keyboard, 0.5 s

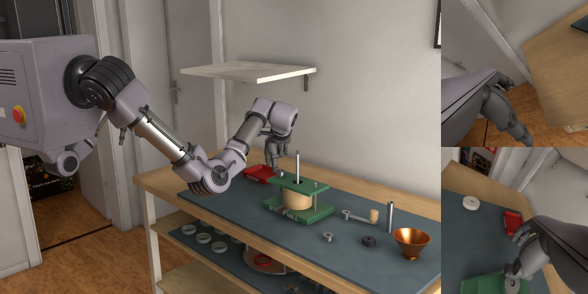R 148 511 1375, 0 100 0, -9 0 100, 50, tips 15 15 124, 23 79 125, 5 79 125, -11 40 66, -27 37 59. L -385 490 1716, 0 100 0, -57 0 -82, 96, tips 15 12 123, 26 -105 124, 5 -106 125, -16 -106 122, -40 -102 103. Base. Camera 641, -2 30 95, 100 5 0

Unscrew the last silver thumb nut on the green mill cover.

R> d13 f1 s27 thumb 0 -1 1
